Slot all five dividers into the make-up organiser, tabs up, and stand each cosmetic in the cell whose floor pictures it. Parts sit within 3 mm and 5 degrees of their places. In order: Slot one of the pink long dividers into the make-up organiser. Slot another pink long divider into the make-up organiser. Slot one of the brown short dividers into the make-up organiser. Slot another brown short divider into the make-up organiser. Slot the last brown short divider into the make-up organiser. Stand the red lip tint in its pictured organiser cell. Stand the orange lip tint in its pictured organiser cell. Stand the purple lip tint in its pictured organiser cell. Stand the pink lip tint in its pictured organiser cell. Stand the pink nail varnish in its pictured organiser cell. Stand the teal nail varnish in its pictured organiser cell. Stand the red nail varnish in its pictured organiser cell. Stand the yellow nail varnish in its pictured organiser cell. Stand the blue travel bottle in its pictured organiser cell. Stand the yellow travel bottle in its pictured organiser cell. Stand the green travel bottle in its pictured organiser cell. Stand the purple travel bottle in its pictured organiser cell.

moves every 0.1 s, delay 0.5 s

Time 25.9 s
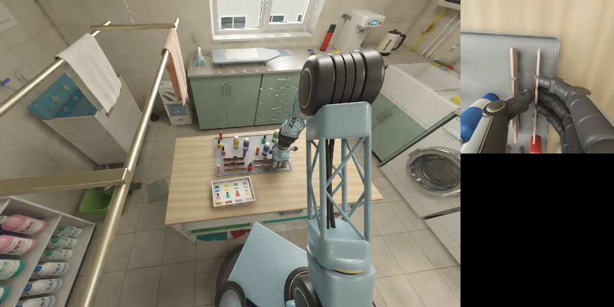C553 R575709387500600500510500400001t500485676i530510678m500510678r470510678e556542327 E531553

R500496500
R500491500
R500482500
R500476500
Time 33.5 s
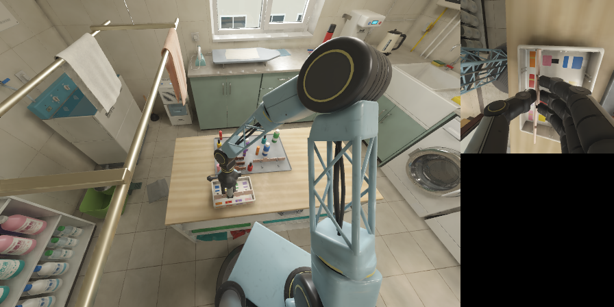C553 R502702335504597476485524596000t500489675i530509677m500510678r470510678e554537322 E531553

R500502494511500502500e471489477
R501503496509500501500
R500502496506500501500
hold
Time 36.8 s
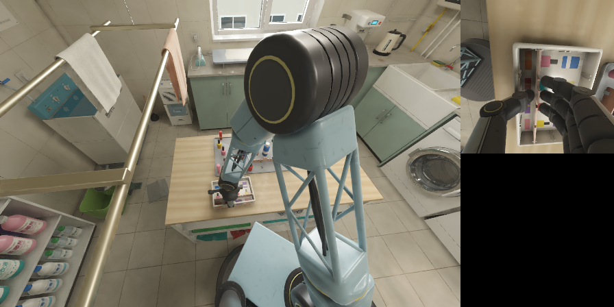C553 R503708332500600509485491598009t500483675i530515678m500515678r470515678e527528303 E531553

R544477538503501501500
R550484543504501500500
R555490546505501500500
R555493547505502500500
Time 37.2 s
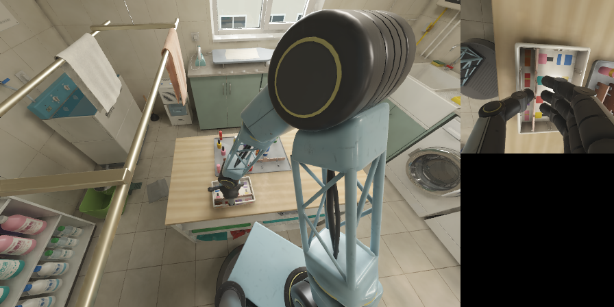C553 R504699333500600509485491598012t500481675i530517678m500517678r470517678e537522299 E531553

R555496547505502501500
R557499547506502501500
R557500547506501500500
R555500547506501500500
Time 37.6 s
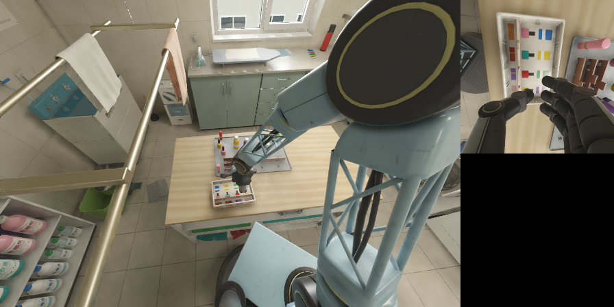C553 R520689347498599513486487598012t500481675i530517678m500517678r470517678e551517295 E531553

R555500547505501500500
R555502546505502500500
R550506543504501500500
R543510537503501500500
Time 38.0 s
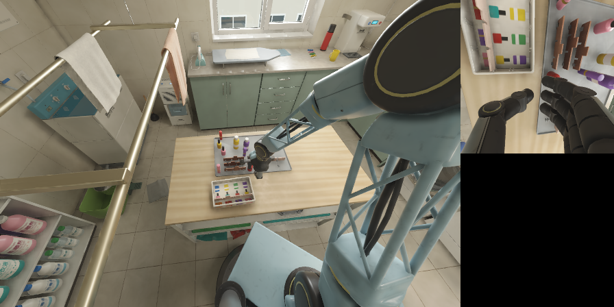C553 R542687366497598520489480597012t500481675i530517678m500517678r470517678e566519299 E531553

R533515528
R522519518502500500500
R509519509
R503514503
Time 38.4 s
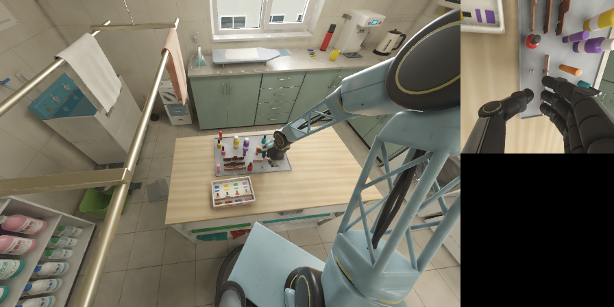C553 R564688386497597526490474596012t500481675i530517678m500517678r470517678e581524305 E531553

R500507500
hold
hold
hold
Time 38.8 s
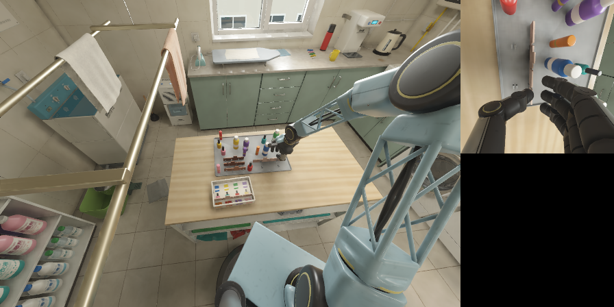C553 R578693398497596528491472595012t500481675i530517678m500517678r470517678e592532312 E531553

hold
R500504500
R499509500
R499516499
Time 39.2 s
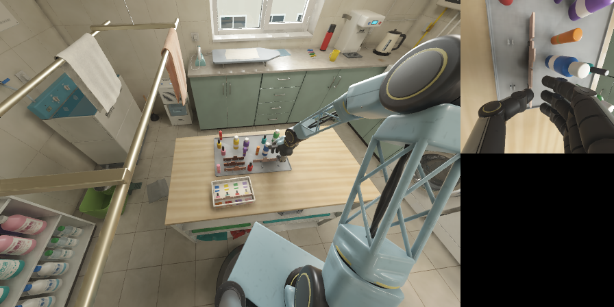C553 R579697399497596529491471595012t500481675i530517678m500517678r470517678e592535315 E531553

R499521499
R500522499
R500519500
R500513500
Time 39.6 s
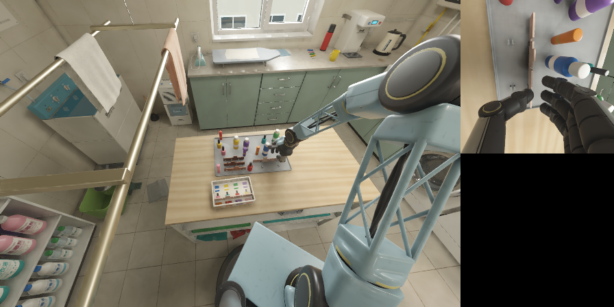C553 R579698399497596529491471595012t500481675i530517678m500517678r470517678e591535315 E531553

R499508500
hold
hold
hold
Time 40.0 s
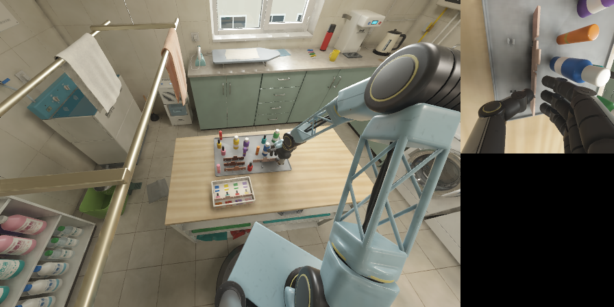C553 R579705399497596529491471595012t500481675i530517678m500517678r470517678e589539320 E531553

Rt500503500i500497500m500497500r500497500
Rt500504500i500495500m500495500r500495500
Rt500504500m500495500r500495500
Rt500504500i500495500m500495500r500495500
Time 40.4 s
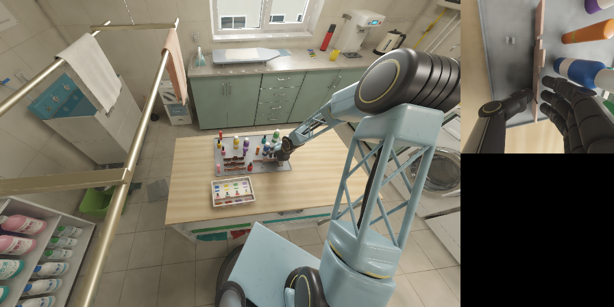C553 R579709399497596529491471595012t500481675i530517678m500517678r470517678e588541323 E531553

Rt500504500i500495500m500495500r500495500
Rt500501500i500495500m500495500r500495500
Rt500505498i500498499m500497499r500498499
Rt500516492i500493496m500492496r500493496
Rt500527485i500488493m500487493r500488493
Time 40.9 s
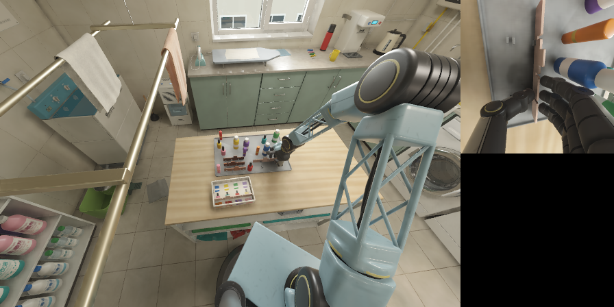C553 R579709399497596529491471595005t500484675i530513678m500513678r470513678e588541323 E531553

Rt500529484i500486493m500486493r500486493
Rm500486493
Rr500486494
hold
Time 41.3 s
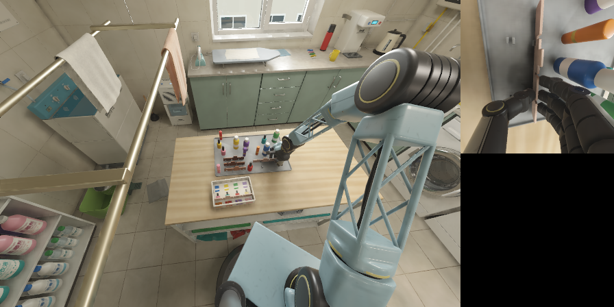C553 R579709399497596529491470595001t500485676i530509678m500509679r470509679e588541323 E531553

hold
R500496500
R500491500
R501482500
R501476500
R501474500
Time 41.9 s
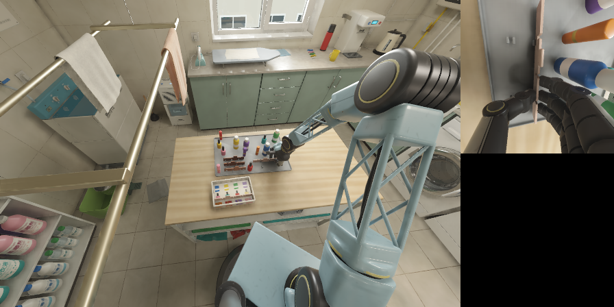C553 R579709398497596529491471595000t500488675i530509677m500508677r470509677e587541323 E531553

R500477499
R500483500
R500490500
R500495501
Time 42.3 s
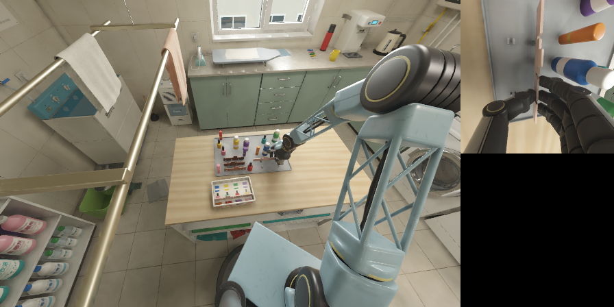C553 R579705398497596529491471595000t500488675i530509677m500509677r470509677e588539320 E531553

hold
hold
R500500499
hold
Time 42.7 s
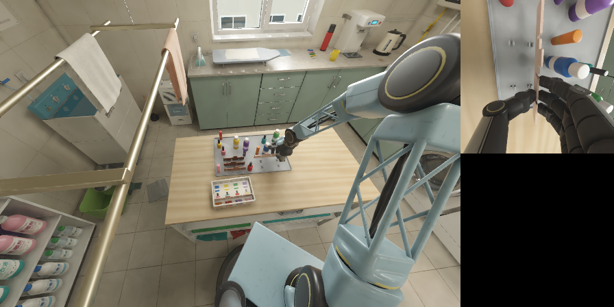C553 R579696398497596529491470595000t500488675i530509677m500509677r470509677e591534314 E531553

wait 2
R499494500499500500500
R497487498497500500500
R489478491494499499500
R478475482491499499500e499487485
R463478472490499499500
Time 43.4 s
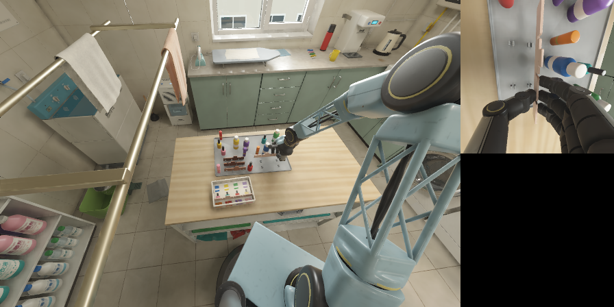C553 R579695398497596529491471595000t500488675i530509677m500509677r470509677e591534314 E531553

R452484463489499499500
R444491457488498499500
R442496455487498499500
R442500454487499499500
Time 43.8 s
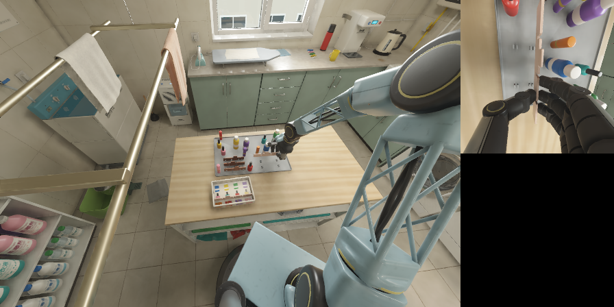C553 R576690396498597524490476596000t500488675i530509677m500509677r470509677e592531311 E531553

R442502454487499499500
R441504454488499499500e476502507
R443508455489499499500e477505511
R449513459491499499500e476508513
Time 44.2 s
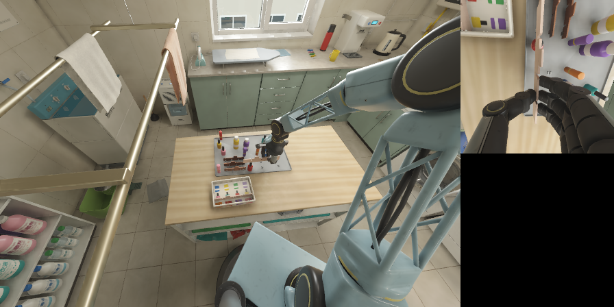C553 R560684383499599512488488599000t500488675i530509677m500509677r470509677e585526306 E531553

R456518466493499499500e477511515
R469522476
R481525484
R492521492499500501500
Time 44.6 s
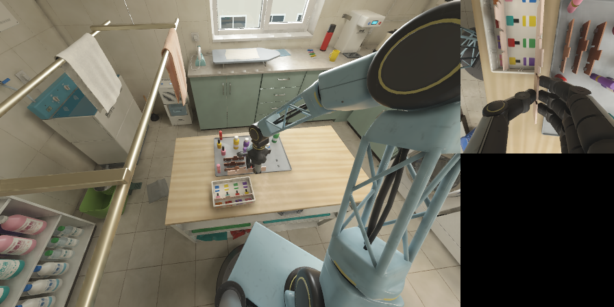C553 R534685362501600493486507599000t500488675i530509677m500509677r470509677e573524306 E531553

R497515497
R500507500
hold
hold
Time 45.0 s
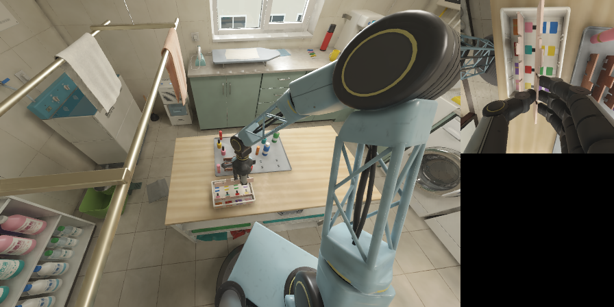C553 R519692349503599486486515598000t500488675i530509677m500509677r470509677e564528311 E531553

hold
hold
hold
hold
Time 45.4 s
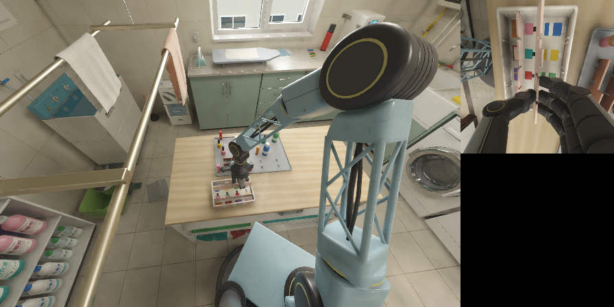C553 R517698348503599485485515598000t500488675i530509677m500509677r470509677e561531316 E531553

R500501500
R499503501500500499500
R498505501500500498500
R498506500
R500506499
R500504500
R499503500
R498502501500500501500
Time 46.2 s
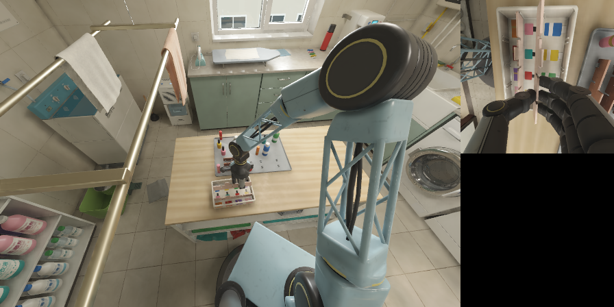C553 R517698348503599485485515598000t500488675i530509677m500509677r470509677e561532316 E531553

R500503501500500502500
R501503502
R501503502
R501502502500500501500
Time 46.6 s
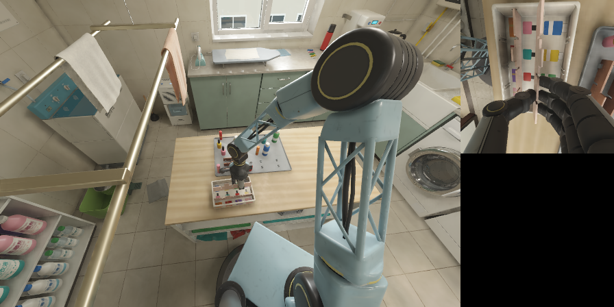C553 R517700348505599485486516598000t500488675i530509677m500509677r470509677e559533318 E531553

R501502502501500501500
R501502499505500501500
R500501496510500501500
R500501494514500502500t500527485i500487495m500485493
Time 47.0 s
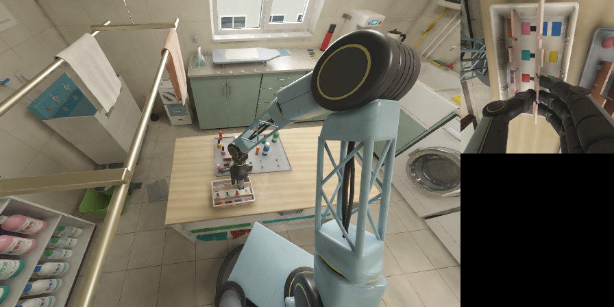C553 R516701349503599485485515598000t500488675i530509677m500509677r470509677e559534319 E531553

R501500494516500502500
R500501494514500502500e468485477
R499501495510500502500e470490482
R501502497508500501500
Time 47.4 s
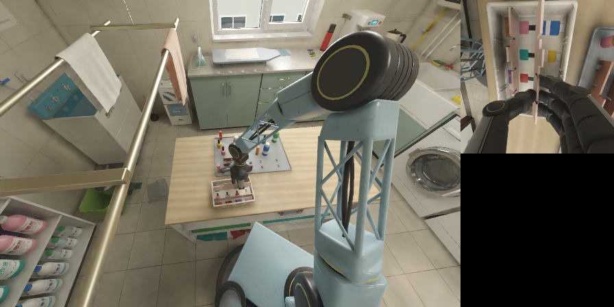C553 R516702349502599486485514598000t500488675i530509677m500509677r470509677e559534319 E531553

R500502497507500501500
R499502496506500500500
R500502498505500501500
R500501499503500500500
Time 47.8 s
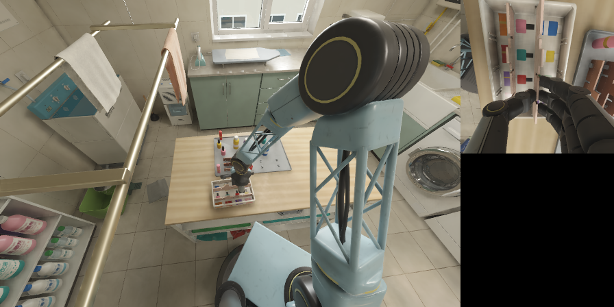C553 R517703348500600505485495599000t500488675i530509677m500509677r470509677e548527310 E531553

hold
hold
hold
R500503500
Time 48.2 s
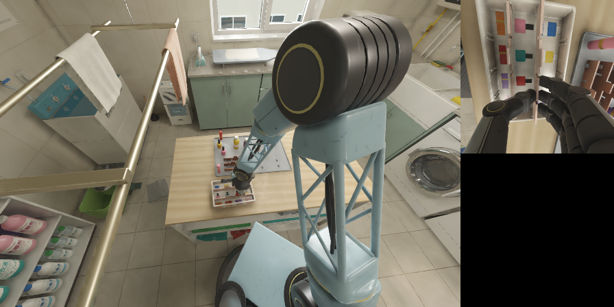C553 R517704347497599516485483598000t500488675i530509677m500509677r470509677e535526303 E531553

R500506500
R500508500
R500507500
R500506500
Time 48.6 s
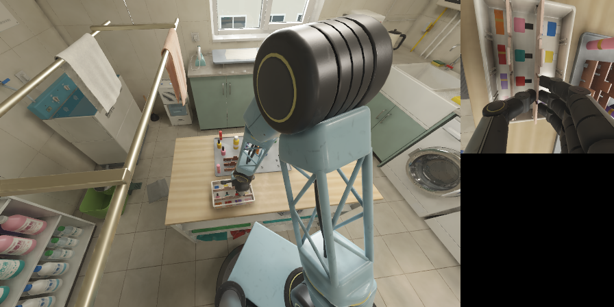C553 R517704347497598519485481597000t500488675i530509677m500509677r470509677e529526301 E531553

R500505500t500521490i500490496m500488495r500489496
Rt500507497i500496499m500496499r500496499
Rt500499500i500501500m500501500r500501500
hold
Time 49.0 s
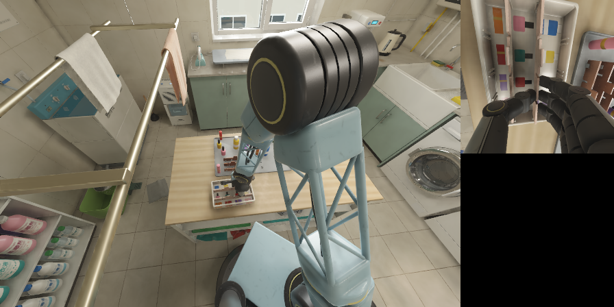C553 R517706347497598519485481597000t500488675i530509677m500509677r470509677e527527302 E531553

Rt500500499
Rt500500499i500501500m500501500r500501500
Rt500499500i500502500m500502500r500502500
Rt500499500i500502500
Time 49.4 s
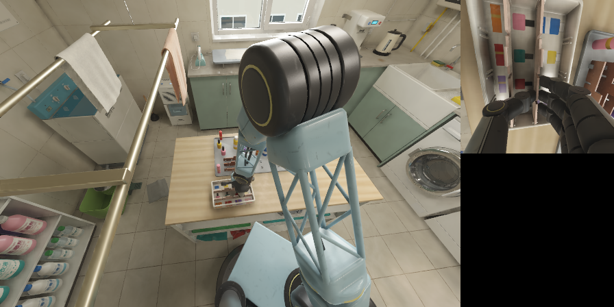C553 R517709347497598519485481597000t500487675i530509678m500509678r470509678e524529303 E531553

Rt500499500
hold
Rt500499500i500503500m500503500r500502500
Rr500503500
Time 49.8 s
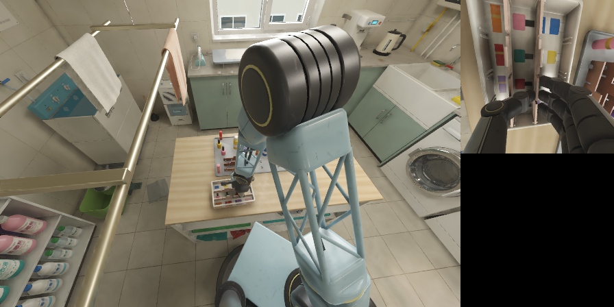C553 R517709347497598519485481597002t500485675i530511678m500511678r470511678e524529302 E531553

Rt500499501
hold
Rm500501500
hold
R500496500
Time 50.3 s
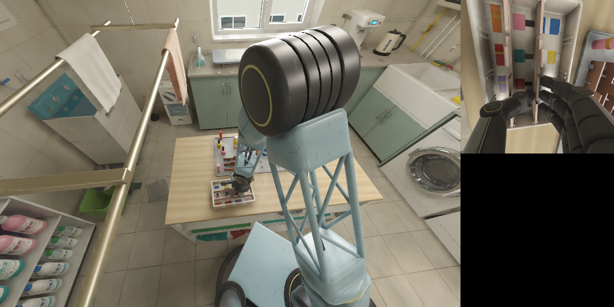C553 R517708347497598519485481597006t500484675i530513678m500513678r470513678e524529302 E531553

R500490500
R500481501t500498500i500502500m500501500r500502500
R501471504
R499465511m500501500e539480486
R496467526500501500500e533487492
R491473540499502500500e528496503
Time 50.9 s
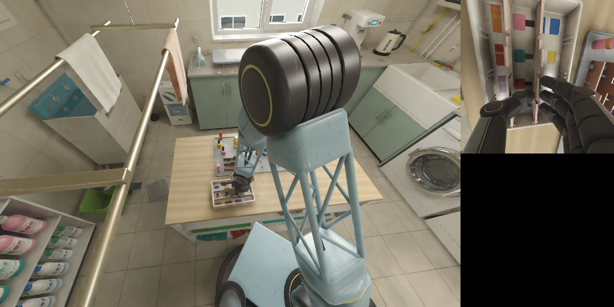C553 R517708347497598519485481597009t500483676i530515678m500515678r470515678e525529302 E531553

R488481557499503500500e524508519
R487488567499503500500
R487497567499502500500
R488505560499502500500
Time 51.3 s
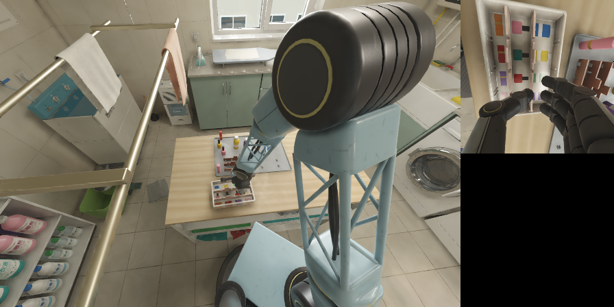C553 R517698349497598519485480597012t500481676i530517678m500516678r470517678e537522298 E531553

R492513544
R494519529
R497520514
R499516505
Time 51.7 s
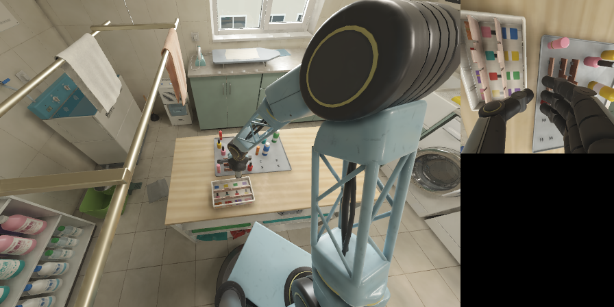C553 R512689369498598518489482598012t500481676i530517678m500516678r470517678e546523303 E531553

R500508500
hold
hold
hold
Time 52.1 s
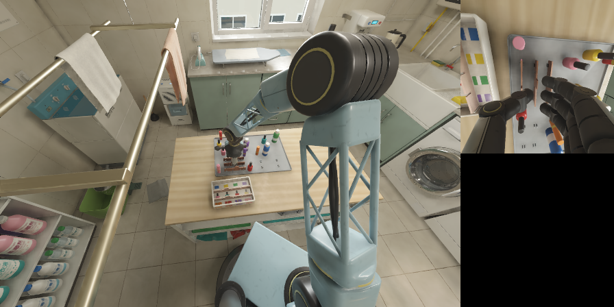C553 R508692387499599516490484598012t500481676i530517678m500517678r470517678e546533316 E531553

hold
R500504500
R500509499
R500516499
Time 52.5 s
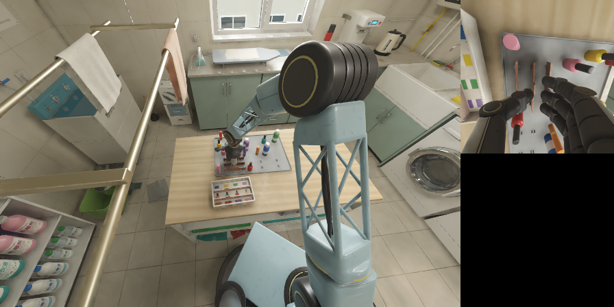C553 R508698390499599517490483598012t500481676i530517678m500517678r470517678e544536319 E531553

R500518499
R500515499
R500509499
hold
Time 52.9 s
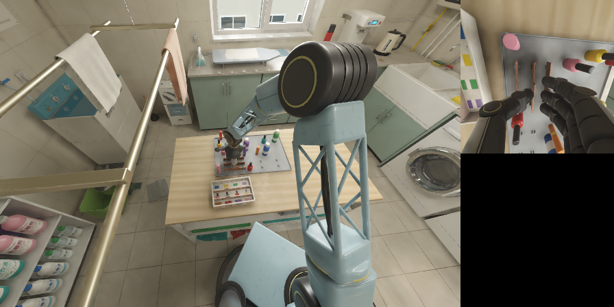C553 R508699390499599517490483598012t500481676i530517678m500517678r470517678e544536319 E531553

R501501499
hold
R500500500t500504500i500497500m500497500r500497500
R500500500t500505500i500495500m500495500r500496500
